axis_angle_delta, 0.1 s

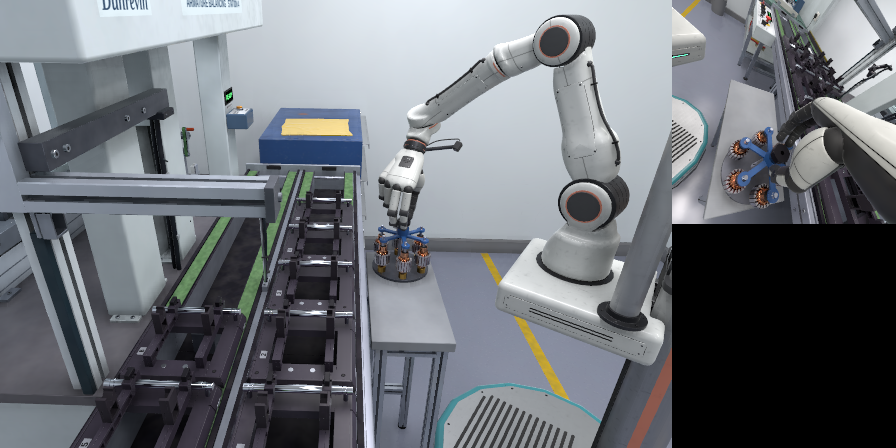R 505 48 947, 2 0 -100, -12 99 0, 47, tips 22 32 176, 34 101 178, 9 101 178, -14 57 90, -30 54 82. Base. Camera -21 1088 1494, 54 -72 -44, -80 -60 1

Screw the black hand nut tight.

position: 0.1 -0.1 -0.2; rotation: 0.00 0.04 1.00 29.0; gripper: 4.8; thumb: 0.0 0.1 0.0; index: 0.0 0.1 0.0; middle: 0.0 -0.1 0.0; ring: 0.0 0.0 0.2; little: 0.0 0.1 0.2
base: 0.0 0.0 0.0
